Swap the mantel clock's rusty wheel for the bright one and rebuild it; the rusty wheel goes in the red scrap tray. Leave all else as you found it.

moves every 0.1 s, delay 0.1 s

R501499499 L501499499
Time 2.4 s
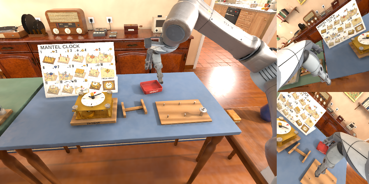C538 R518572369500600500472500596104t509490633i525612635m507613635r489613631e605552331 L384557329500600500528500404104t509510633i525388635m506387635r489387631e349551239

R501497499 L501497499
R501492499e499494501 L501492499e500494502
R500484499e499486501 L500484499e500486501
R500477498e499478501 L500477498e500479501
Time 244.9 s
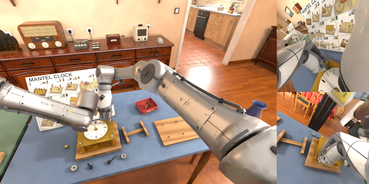C538 R465637365500600496502496400009t515532634i516568636m507547580r489543571e519560337 L430637356497600502590504457009t516466634i516430635m507453580r489457571e397537299

R502500498501545500500t501516495m500500496r500500497 L500499500500545500500t501484495i502517495m500500497r500500497e469494479
R503499498501557501500t501517495i502483495m500500497r500500497 L501498499500557500500t501483495i502515496m500500497r500500497
R503498498500560501500t501517495m500500497r500500497 L501498499500559499500t501483495m500500497r500500497e460497468
R503499499499560502500t501517495m500500497r500500497 L501499499500560499500t501483495m500500497r500500497
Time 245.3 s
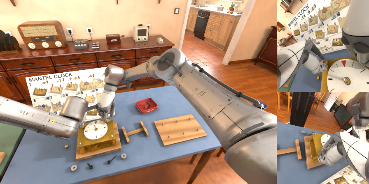C538 R465637365500600498452498412008t516533634i517567635m507547576r489543568e536552343 L430637356497600502557503418007t516466634i516432635m507453576r489456567e387535292

R502499499500559502500t501517495i503483494m500500497r500501497 L501498499501560499500t501483495m500500497r500499497e467501469
R502499498500559502500t501517495m500500497r500501497 L501498499501560498500t501483495m500500497r500499497
R502499498500560502500t501516495m500500497r500501497 L501499499500560498500t501482494m500500497r500499497
R502499498500560502500t501517495m500500497r500501497 L501499499500560499500t501482494m500500497
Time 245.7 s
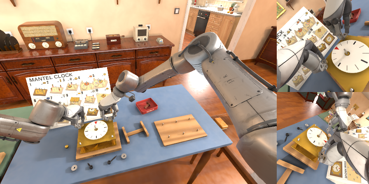C538 R465637365498600499402498478008t516533634i517567635m507547572r489544563e557541344 L430637356500600503476503403008t516466634i516432635m507453572r489456563e374534280

R502499498501560501500t501517494m500500497 L501498499500560499500t501483495m500499497r500499498e512504514
R501498498501560501500t501517495m500501498r500501499e461467491 L501498500500560498500t501483495
R501498499501559500500t501517495r500501499e465488495 L501498499499560499500t501482495m500499499r500498499e523525528
R502499499501559499500t501517495m500501499e471510500 L502498499499560500500t501482494e528534532
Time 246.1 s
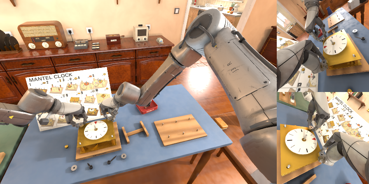C538 R464637365496600501420496560008t516533634i517567635m507547569r489545561e550527341 L430637356502600502411503454008t516467634i517433635m507452568r489455561e377535283

R503499498501560498500t501518495 L502499500499560500500t501482494e535540535
R503499498501560498500t501518495 L502499500499559500500t501482494
R502499497501559498500t501517495 L502499499499559501500t501483495e552534537
R502499498501559498500t501518494 L503498499499559501500t501483495
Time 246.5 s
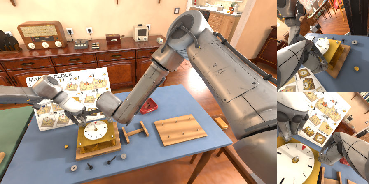C538 R465637365498600503492497600009t516533634i517566635m507548568r489546560e536529340 L430637356504600500407504537008t516466634i516432635m507452568r489453560e389547295

R502499497501555498500t501517494 L503498499499555501500t501483495
R502499497500536498500t501517495 L503498499499536502500t501483495i503515495
R502499497500515498500t501518495 Lt501483495
Rt501517495 L503498498t501483495
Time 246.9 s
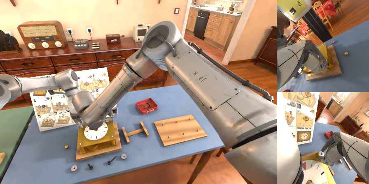C538 R465638365501600502560497580008t516533634i517566635m507548568r489546560e521535336 L430638356503600498454504589008t516466634i516432635m507452568r489453560e407555305

Rt501517495 Lt501483495
Rt501517495 Lt501483495
Rt501517495 Lt501483495
Rt501517495 L503498497t501483495
